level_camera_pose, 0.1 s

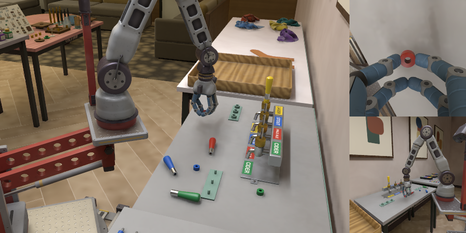R 135 639 1327, 1 100 0, 84 0 -54, 16, tips 18 -15 146, 18 16 146, -18 7 142, -18 -7 142. Base. Camera 700, 1 45 89, 100 -2 0
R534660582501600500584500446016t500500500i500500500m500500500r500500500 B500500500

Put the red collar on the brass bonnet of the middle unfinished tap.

R541651573501600500594500465001t500509496i500486494m500497498r500504498
